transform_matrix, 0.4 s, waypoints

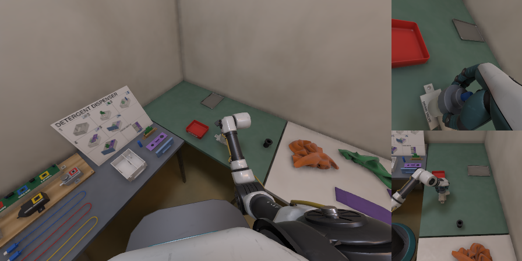R 547 -287 96, 0 0 -100, 100 -9 0, 48, tips 16 14 124, 24 77 126, 6 78 125, -10 41 57, -22 41 52. Base. Camera 70 -16 719, 63 -11 -77, -17 -98 0
matrix: 0.095 0.995 -0.001 0.547 0.995 -0.095 -0.003 -0.287 -0.003 -0.001 -1.000 0.096; gripper: 0.048; thumb: 0.016 0.014 0.124; index: 0.024 0.077 0.126; middle: 0.006 0.078 0.125; ring: -0.010 0.041 0.057; little: -0.022 0.041 0.052
base: 0.000 0.000 0.000

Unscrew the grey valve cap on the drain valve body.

matrix: -0.732 0.681 -0.003 0.546 0.681 0.732 0.003 -0.288 0.005 0.000 -1.000 0.096; gripper: 0.033; thumb: 0.015 0.037 0.120; index: 0.023 0.067 0.124; middle: 0.006 0.067 0.122; ring: -0.011 0.042 0.056; little: -0.022 0.042 0.051
